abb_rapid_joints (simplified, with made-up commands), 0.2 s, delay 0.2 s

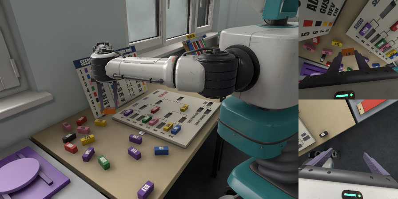R joints 102 88 -85 117 -82 105 -138, 340 -419 174, 0 0 -100, -19 -98 0, 128. L joints 88 39 -88 58 87 -110 -2, 512 377 93, -32 13 -94, -35 -94 -1, 51. Torso joints 308. Base. Camera -248 570 488, 80 -42 -43, -48 -88 -4
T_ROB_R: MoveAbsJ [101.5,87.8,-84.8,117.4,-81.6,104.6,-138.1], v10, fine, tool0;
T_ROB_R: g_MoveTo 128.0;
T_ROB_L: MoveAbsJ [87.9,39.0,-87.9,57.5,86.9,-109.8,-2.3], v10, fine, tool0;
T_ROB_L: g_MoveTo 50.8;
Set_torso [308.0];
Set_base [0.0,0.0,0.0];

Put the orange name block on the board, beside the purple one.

T_ROB_L: MoveAbsJ [84.3,36.2,-82.3,59.0,97.1,-106.3,41.5], v300, fine, tool0;
T_ROB_L: g_MoveTo 40.8;
Set_base [-0.2,0.0,0.0];
